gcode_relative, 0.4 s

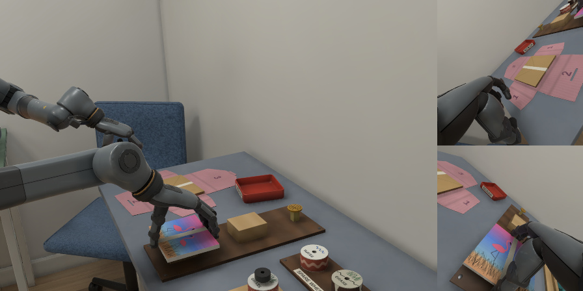R 366 -480 40, 3 -1 -100, 97 -23 3, 96, tips 18 -15 120, 29 107 123, 6 106 124, -18 105 121. L 460 -13 57, 8 -4 -100, -86 50 -9, 24, tips 17 -18 108, 26 -74 109, 6 -44 75, -13 -40 67. Base. Camera -36 -1189 511, 55 77 -33, 80 -60 -6

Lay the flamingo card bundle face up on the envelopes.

T1 G91 G1 X2.1 Y3.2 Z7.3 A0.0 B0.1 C0.5 S89.5
T2 G91 G1 X0.0 Y0.0 Z0.0 A0.0 B0.0 C0.0 S24.4
